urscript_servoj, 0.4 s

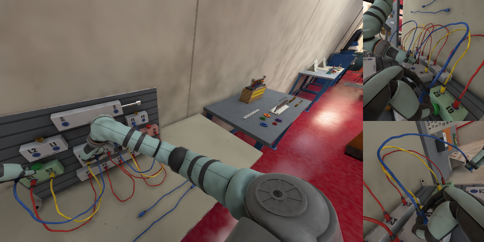R joints 62 13 -29 75 75 -94 -26, 588 11 194, 44 -16 -88, -1 98 -18, 2, tips 16 28 91, 15 48 92, 5 38 52. L joints 54 54 -29 100 99 -84 -36, 565 201 262, 58 14 -80, 0 98 18, 2, tips 15 -29 91, 17 -48 92, 5 -38 52. Torso joints 291. Base. Head -38 31. Camera 107 -54 637, 64 -52 -57, -61 -79 5
servoj([1.0879, 0.2290, -0.5134, 1.3061, 1.3157, -1.6484, -0.4542]) # right
rq_move(248) # right
set_thumb([0.016, 0.028, 0.091]) # right
set_index([0.015, 0.048, 0.092]) # right
set_middle([0.005, 0.038, 0.052]) # right
servoj([0.9423, 0.9400, -0.5114, 1.7478, 1.7243, -1.4722, -0.6223]) # left
rq_move(249) # left
set_thumb([0.015, -0.029, 0.091]) # left
set_index([0.017, -0.048, 0.092]) # left
set_middle([0.005, -0.038, 0.052]) # left
set_torso([0.291])
set_base([0.000, 0.000, 0.0000])
set_head([-0.6564, 0.5413])

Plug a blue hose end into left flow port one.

servoj([1.1224, 0.2167, -0.5024, 1.2286, 1.3658, -1.6686, -0.4698]) # right
rq_move(255) # right
set_thumb([0.017, 0.037, 0.086]) # right
set_index([0.018, 0.038, 0.087]) # right
servoj([0.9424, 0.9397, -0.5114, 1.7466, 1.7248, -1.4722, -0.6232]) # left
rq_move(255) # left
set_thumb([0.016, -0.038, 0.086]) # left
set_index([0.017, -0.039, 0.086]) # left
set_middle([0.005, -0.038, 0.053]) # left
